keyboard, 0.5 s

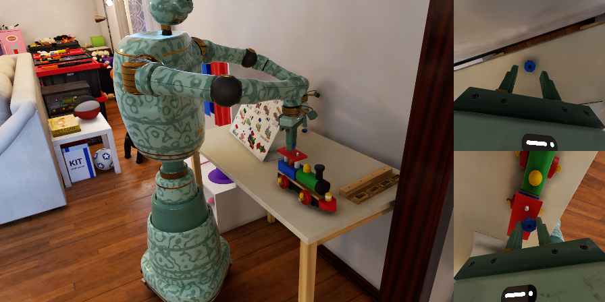R 204 532 1151, 1 100 0, -52 0 -85, 27. L 363 657 1691, 12 99 0, -2 0 -100, 46. Base. Camera 711, -3 43 90, 100 6 0

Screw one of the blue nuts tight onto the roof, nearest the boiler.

R> d20 f6 s12 x27
